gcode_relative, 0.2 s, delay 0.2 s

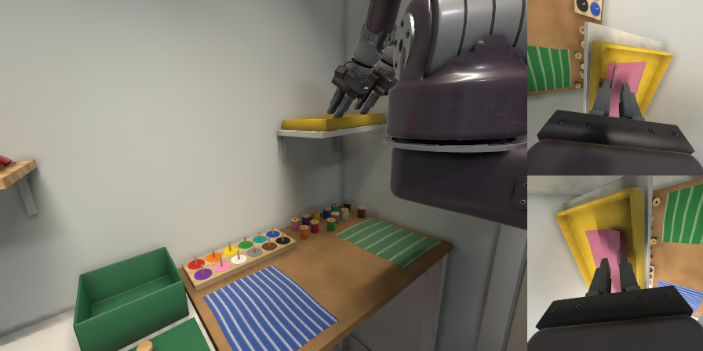R 462 -225 1237, 58 0 -81, -81 -1 -58, 20. L 458 -89 1230, 57 0 -82, 82 0 57, 20. Base. Camera -58 519 1246, 81 -52 -25, -55 -83 -7

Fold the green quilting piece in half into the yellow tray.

T1 G91 G1 X-14.4 Y3.2 Z9.8 A0.0 B1.7 C0.0 S19.8
T2 G91 G1 X-13.3 Y3.3 Z9.9 A0.2 B1.5 C-0.1 S20.0
